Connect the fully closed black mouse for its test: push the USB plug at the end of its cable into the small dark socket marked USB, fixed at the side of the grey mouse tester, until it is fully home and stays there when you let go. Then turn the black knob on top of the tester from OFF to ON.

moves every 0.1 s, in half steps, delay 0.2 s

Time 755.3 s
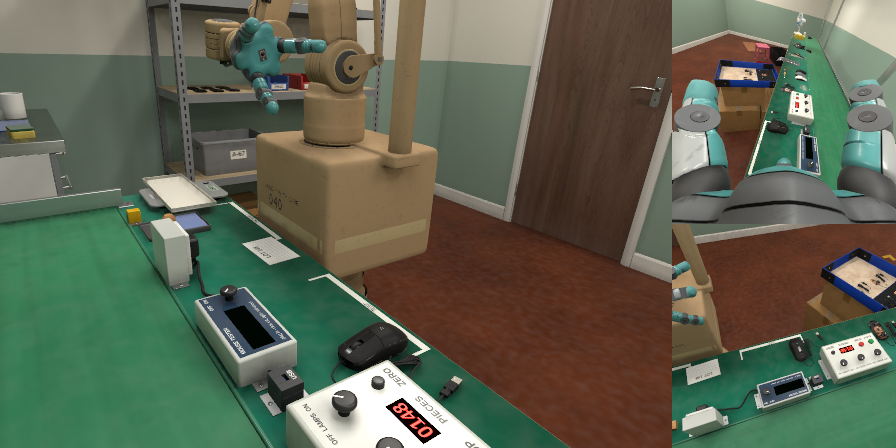C522 R476508455563514423424532443133t500420620i570540620m430540620e491422524

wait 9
R501502497
R512514484507494501500t500504500i497498500m503498500
R524528465516486502500t500507500i494496500m506496500
R538546442528478503500t500510500i492495500m508495500
R548562426535474504500t500510499i491495499m509495499
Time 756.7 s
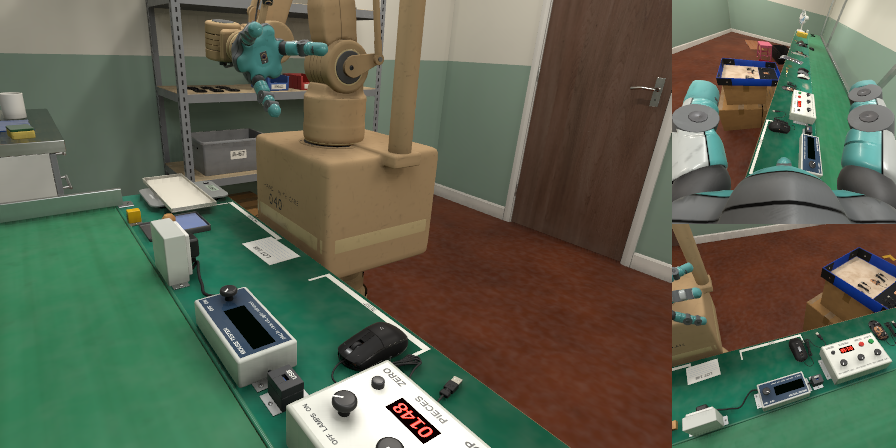C522 R478510453565517426425533442133t500422620i567539620m433539620e490422523

R555570417536472508500t500511499i491495499m509495499
R555570417538472512500t500511500i491495500m509495500
R556568419537474514500t500511500i491495500m509495500
R556568419536474517500t500511500i490494500m510494500
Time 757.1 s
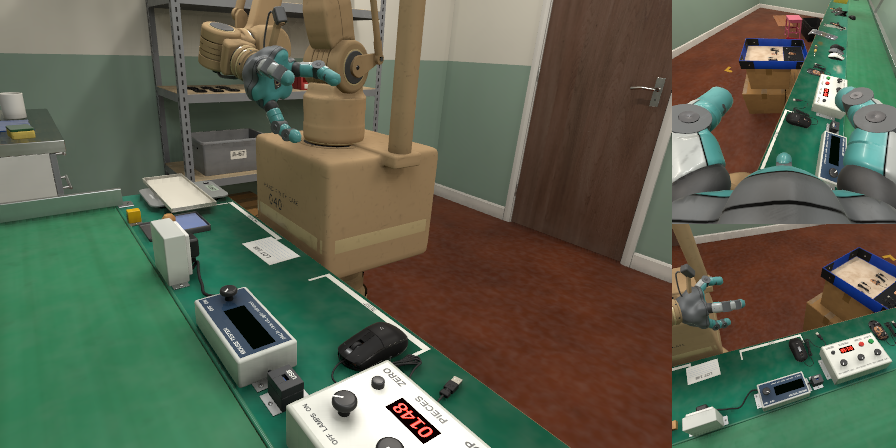C522 R489523437576535445435545439109t500435619i556533620m444533620e484425511

R557570416535474520500t500511500i490494500m510494500
R557570416533476520500t500511499i490494500m510494500
R557568416531478521500t500512496i490494497m510494497
R558568418528478525500t500512493i490494494m510494494
